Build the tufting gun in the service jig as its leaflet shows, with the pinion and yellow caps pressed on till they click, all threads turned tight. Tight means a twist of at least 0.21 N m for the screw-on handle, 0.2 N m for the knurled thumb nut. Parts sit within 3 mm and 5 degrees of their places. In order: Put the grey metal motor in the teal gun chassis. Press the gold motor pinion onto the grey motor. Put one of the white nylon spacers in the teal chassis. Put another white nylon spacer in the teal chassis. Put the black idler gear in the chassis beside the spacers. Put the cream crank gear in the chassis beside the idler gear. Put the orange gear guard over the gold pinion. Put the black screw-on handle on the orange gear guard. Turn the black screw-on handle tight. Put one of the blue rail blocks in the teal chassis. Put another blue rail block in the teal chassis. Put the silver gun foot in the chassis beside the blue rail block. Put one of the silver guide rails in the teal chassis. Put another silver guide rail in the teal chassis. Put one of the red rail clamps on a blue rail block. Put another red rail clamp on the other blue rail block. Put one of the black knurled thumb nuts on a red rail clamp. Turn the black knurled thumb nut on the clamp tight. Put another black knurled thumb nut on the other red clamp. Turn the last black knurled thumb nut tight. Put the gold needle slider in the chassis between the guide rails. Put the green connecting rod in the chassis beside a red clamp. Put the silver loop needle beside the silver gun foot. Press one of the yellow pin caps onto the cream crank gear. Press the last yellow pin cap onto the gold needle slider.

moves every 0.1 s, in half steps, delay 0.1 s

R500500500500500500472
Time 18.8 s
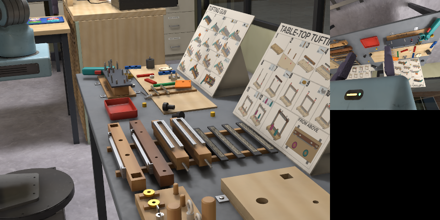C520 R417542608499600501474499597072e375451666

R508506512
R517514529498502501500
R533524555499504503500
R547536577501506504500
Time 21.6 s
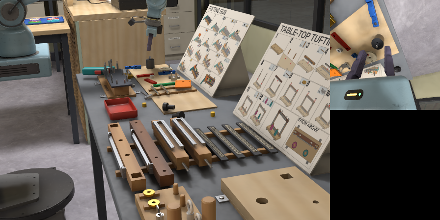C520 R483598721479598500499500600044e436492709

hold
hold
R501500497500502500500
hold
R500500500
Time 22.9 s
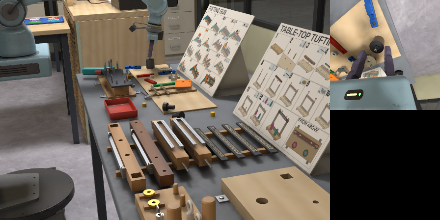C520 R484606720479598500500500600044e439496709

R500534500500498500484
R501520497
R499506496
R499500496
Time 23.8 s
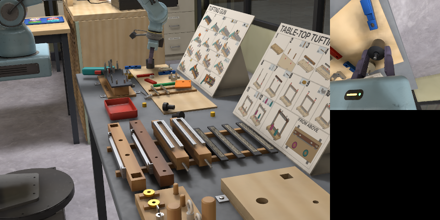C520 R484612720479598500499500600035e442501709

R475440471500522500500
R454446447500540500500
R435458423500556500500
R425470411500566500500
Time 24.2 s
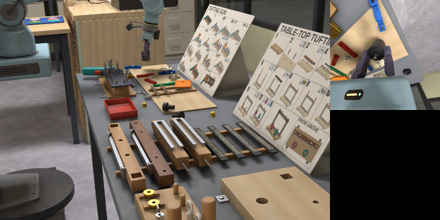C520 R479601714479598503515500599034e436490705

R423476408501568502500
R421476406499568503500
R424478409498568501500
R429484413500564500500
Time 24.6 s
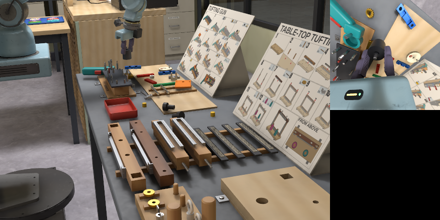C520 R462595694483598513561500579034e426477693

R449504436500546500500
R470526463499526503500
R487530485499512503500
R497520495500504500500
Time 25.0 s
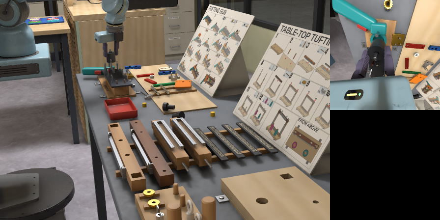C520 R451596680489598518586500552034e422473684

R500510500
hold
hold
R500498500
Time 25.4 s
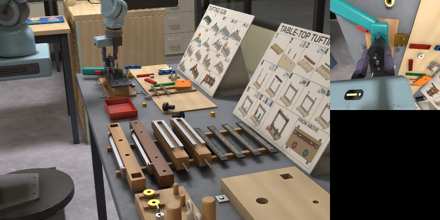C520 R450599679489598518586500550034e424475682

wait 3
R500510500
R499520498
R499516498
R500504500
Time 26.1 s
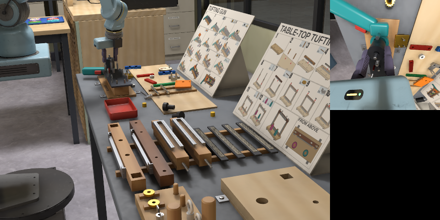C520 R450601679489598518586500550034e425476682

hold
hold
R500500500
R500504500
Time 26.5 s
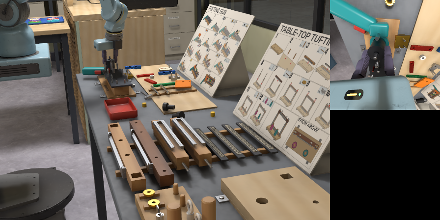C520 R450602679489598518586500550034e426477681

R500508500
R500510500
R500512500
R500512500
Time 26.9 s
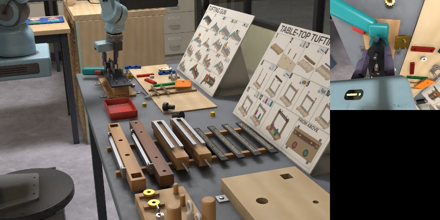C520 R450604679489598518586500550034e427478681

R500510500
R500510500
R500510500
R500510500
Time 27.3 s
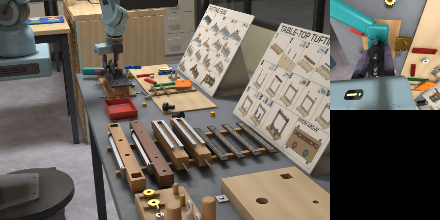C520 R450606679489598518586500550034e428480680

R499510498
R500510500
R500508500
R500504500
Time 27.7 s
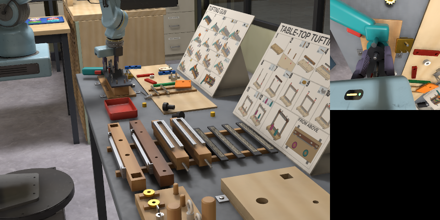C520 R450609679489598518586500550034e430481679

hold
hold
R500500500
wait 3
R500500500500500500510
R500500500500500500505
hold
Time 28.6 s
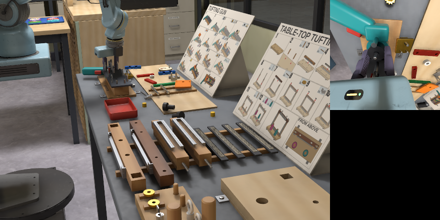C520 R450609679489598518586500550034e430482679

hold
R500496500
R500480500
R501462504500500500490
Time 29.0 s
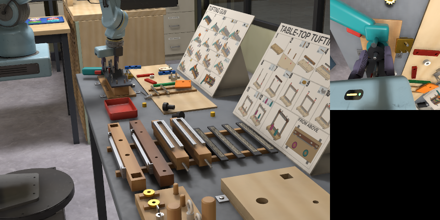C520 R450608679489598518586500550040e430481679

R500444517
R497442538
R493464572
R492494595
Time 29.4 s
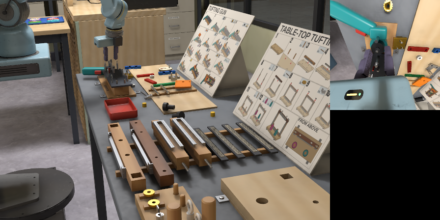C520 R450598683489598518586500550030e423474685

R493530589
R495552564
R498556536
R498546516
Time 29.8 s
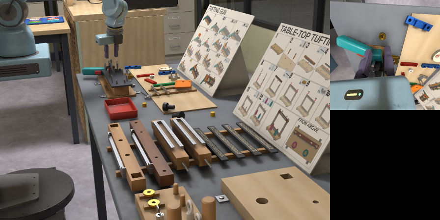C520 R449602701489598517586501550030e425476695

R499532503
R500518500
R500508500
R500502500
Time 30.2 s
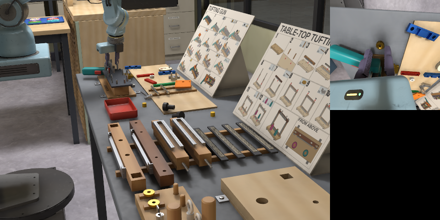C520 R448610703489598518586501550030e430482694

hold
hold
hold
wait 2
R499516496
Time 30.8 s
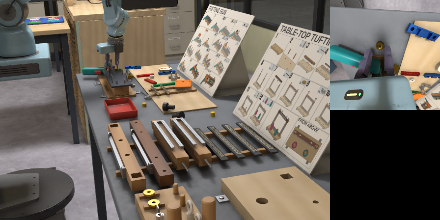C520 R448610703489598518586501550030e431482694

R500534493
R501540494
R499534498500500500484
R497520499
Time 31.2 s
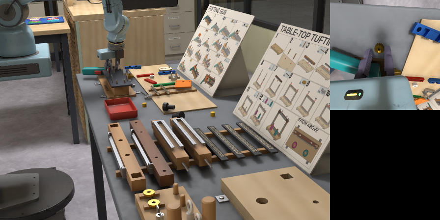C520 R448617702489598518586501550030e434486691

R496508498
hold
hold
hold
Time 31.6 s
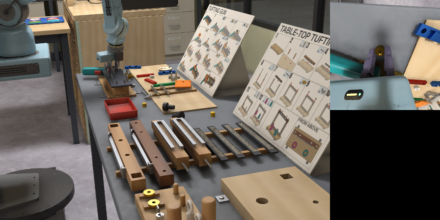C520 R448618702489598518586501550020e436489690

R499480498500500500490
R499456498
R498426494500496500500
R496408483500490500500
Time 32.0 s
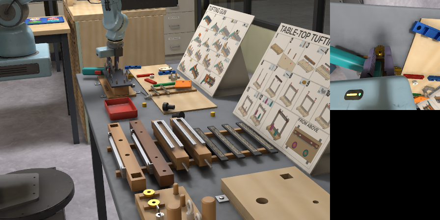C520 R448612701489598518586501551020e433485691

R488414457500474500500
R482434428500458500500
R479466408498448501500
R476488405498446501500
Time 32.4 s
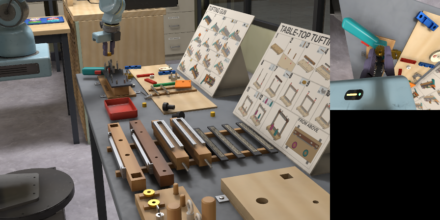C520 R445595690486598515572500569020e421472690

R482506428499458503500
R489516452500472500500
R495518475500486500500
R497514492
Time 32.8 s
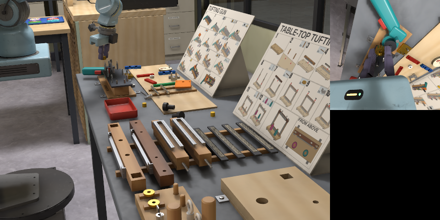C520 R442597676482598511550500586020e420471681

R500508500
hold
hold
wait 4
R512504507
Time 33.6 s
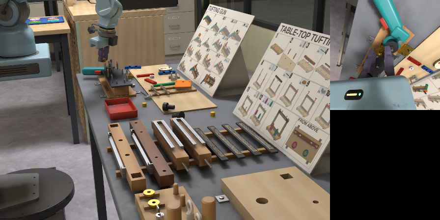C520 R442598676481598510550500586020e421473680

R525506515
R528506517500498500500
R526504516
R517504510
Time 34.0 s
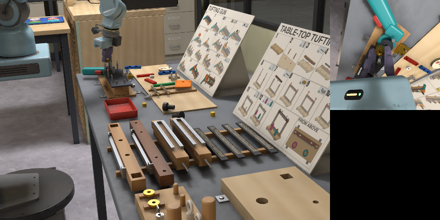C520 R446599678481598510550500587020e424475682

hold
hold
hold
hold
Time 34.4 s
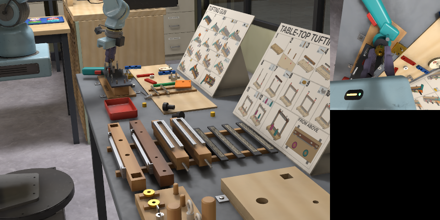C520 R448600679481598510549500587020e425476683

R500504500
R500510500
R500512500
R500510500
R500510500
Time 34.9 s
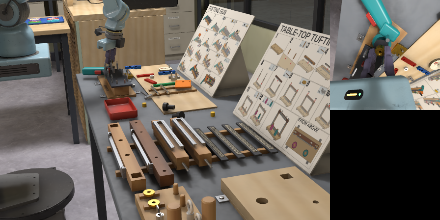C520 R448602679481598510549500587020e426477683

R500512500
R500512500
R500512500
R500518500
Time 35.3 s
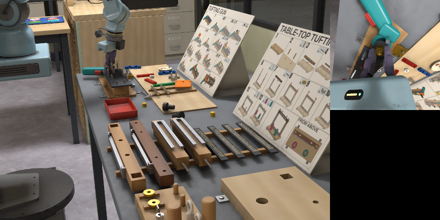C520 R448603679481598510550500587020e427478682

R500518500500500500500
hold
hold
R500500500500500500500
